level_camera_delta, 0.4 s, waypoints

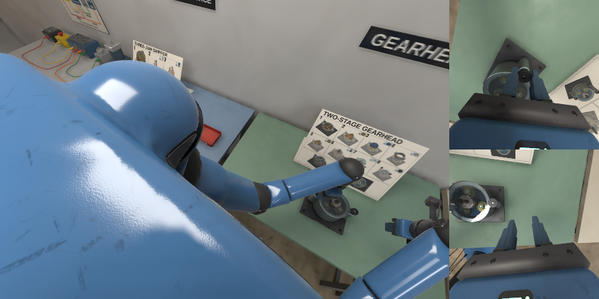R 571 638 101, 28 93 22, 92 -20 -33, 34. L 404 739 261, 0 100 0, 12 0 99, 27. Base. Head 52 57. Camera 852, 0 84 55, 100 0 0

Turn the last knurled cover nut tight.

R500500500500500500500 L500500500501608500491 B500500500
